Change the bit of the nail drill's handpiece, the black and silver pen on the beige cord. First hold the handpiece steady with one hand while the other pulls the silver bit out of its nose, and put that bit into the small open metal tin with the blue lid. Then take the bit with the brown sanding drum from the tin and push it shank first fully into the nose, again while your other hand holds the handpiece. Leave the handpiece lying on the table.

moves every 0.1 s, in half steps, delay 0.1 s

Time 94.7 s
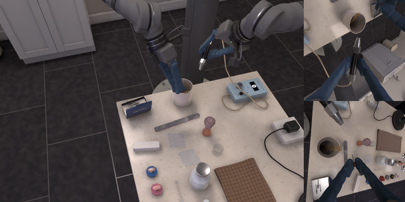C553 R521676393540586468548451427004e442612478 L543666426457581540417447517018e650619429

R544500496484460498500
R544502499486462499500
R542502505486464499500
R540498511488468499500
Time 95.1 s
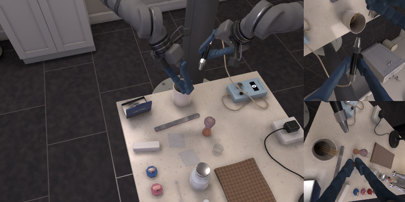C553 R529676392549583472563444446004e445614476 L543666426457581540417447517018e650619429

R535496527491478498500
R529494538496488499500
R521494541
R514494534500498500500
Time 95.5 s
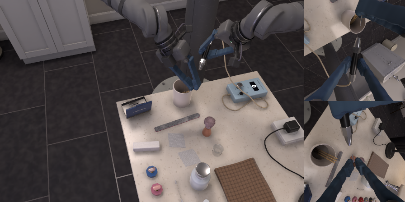C553 R535675397553581474569441458004e446615476 L543666426457581540417447517018e650619429

R509496522
hold
hold
hold
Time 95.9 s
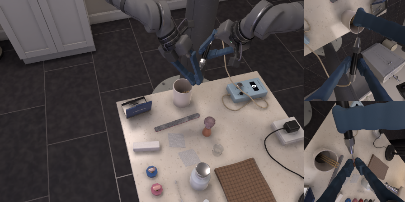C553 R536675401553581474569441458004e444615477 L543666426457581540417447517018e650619429

R498498499
hold
R497498500
R497498500503502500500
hold
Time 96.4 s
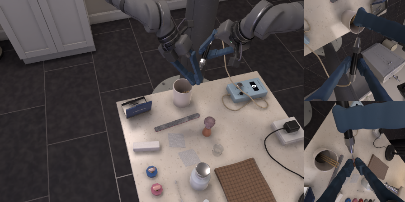C553 R536674400553581474569441458004e444615477 L543666426457581540417447517018e650619429

hold
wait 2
R500498500
hold
R500498503
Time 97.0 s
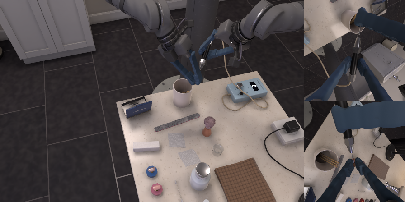C553 R536674400553581475569442457004e444614477 L543666426457581540417447517018e650619429

hold
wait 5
R502500501
hold
R502498504
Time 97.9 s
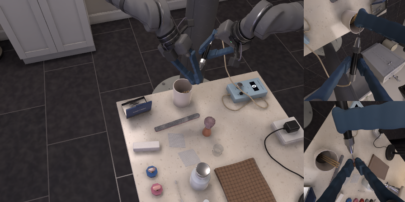C553 R536674401553581475569442457004e444614477 L543666426457581540417447517018e650619429

hold
R500498503
R500500503
R502498504
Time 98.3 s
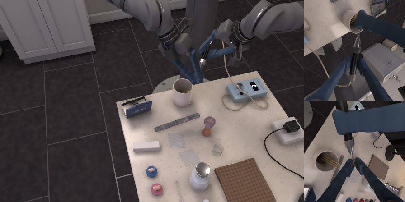C553 R536674401553581475569442457004e444614477 L543666426457581540417447517018e650619429

R502498504
R502498504
R502500504
hold
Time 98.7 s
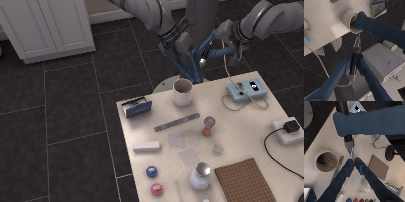C553 R537673402553581475569442457004e443614478 L543666426457581540417447517018e650619429

R500500503
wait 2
R502498504
R504498508
R504496511
R506496512500498500500
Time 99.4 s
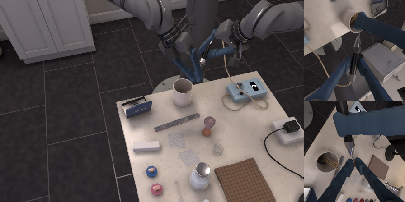C553 R537673403552581474569442457004e443614478 L543666427457581540417447517018e650619429

hold
hold
hold
R504498505
R503500502
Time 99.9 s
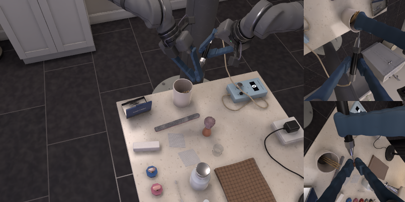C553 R537673403552581474569442457004e443614478 L544665427457581540417447517018e650619429

R501500498
R501502496
R499502494
R498504493
